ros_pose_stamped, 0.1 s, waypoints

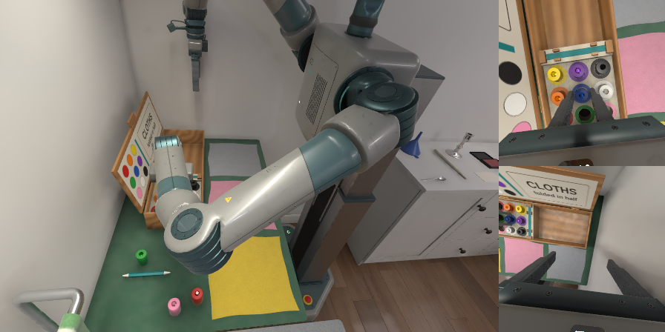R 471 -375 1127, 0 0 -100, 0 -100 0, 128. L 535 15 860, 0 -21 -98, -100 0 0, 40. Camera 429 639 1546, -17 -74 -65, -98 13 12
right_pose: {position: {x: 0.4709, y: -0.3751, z: 1.1274}, orientation: {x: 1.000, y: 0.000, z: -0.001, w: 0.001}}
right_gripper: {position: 0.1280}
left_pose: {position: {x: 0.5346, y: 0.0152, z: 0.8601}, orientation: {x: 0.703, y: -0.703, z: 0.073, w: 0.076}}
left_gripper: {position: 0.0401}

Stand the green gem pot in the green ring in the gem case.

right_pose: {position: {x: 0.4709, y: -0.3750, z: 1.1274}, orientation: {x: 1.000, y: 0.000, z: -0.001, w: 0.000}}
left_pose: {position: {x: 0.5349, y: 0.0151, z: 0.8898}, orientation: {x: 0.702, y: -0.704, z: 0.076, w: 0.074}}
